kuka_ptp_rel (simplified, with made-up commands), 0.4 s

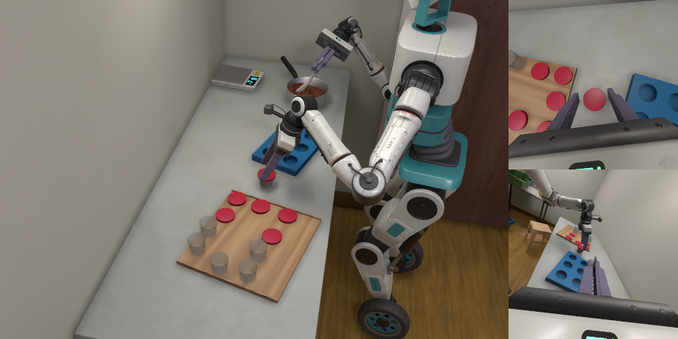R joints 16 5 6 122 -100 95 115, 415 -39 224, 18 95 -24, 91 -8 40, 3. L joints 14 58 -12 125 -134 96 51, 445 375 69, 39 13 -91, 30 -95 0, 69. Torso joints 360. Base. Camera 11 1566 1091, 29 -72 -63, -93 -37 1

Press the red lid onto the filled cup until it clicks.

R: GRIP(0.0)
L: PTP_REL {A1 -2.77, A2 0.14, A3 0.11, A4 0.66, A5 -1.67, A6 -2.14, A7 0.68}
